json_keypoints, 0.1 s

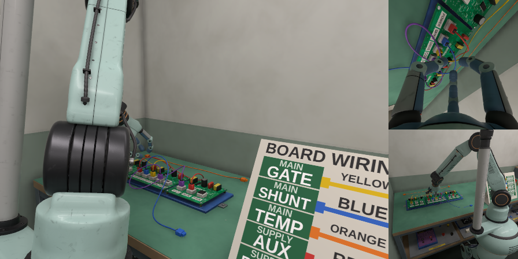R 383 356 131, 58 -2 -81, 81 5 58, 25, tips 0 -20 147, 18 11 147, -17 10 147. Base. Camera -265 -402 401, 77 61 -19, 63 -78 1
{"arm": {"points": [313.2, 359.0, 228.4, 364.6, 355.0, 117.8, 401.0, 357.2, 143.7], "thumb": [0.0, -20.2, 147.0], "index": [17.6, 10.8, 146.6], "middle": [-17.4, 10.3, 146.5]}, "base": [0.0, 0.0, 0.000]}

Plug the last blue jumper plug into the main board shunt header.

{"arm": {"points": [298.0, 346.6, 252.4, 338.7, 328.2, 138.8, 376.7, 338.2, 159.5], "thumb": [0.0, -20.5, 147.4], "index": [17.3, 10.0, 146.5], "middle": [-17.3, 9.8, 146.2]}}
